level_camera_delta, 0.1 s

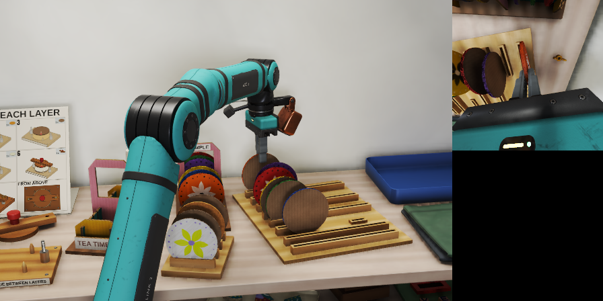R 76 602 1723, 0 100 0, -34 0 94, 5. Camera 716, -1 32 95, 100 3 0

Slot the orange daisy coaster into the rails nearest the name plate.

R500480500500500500495
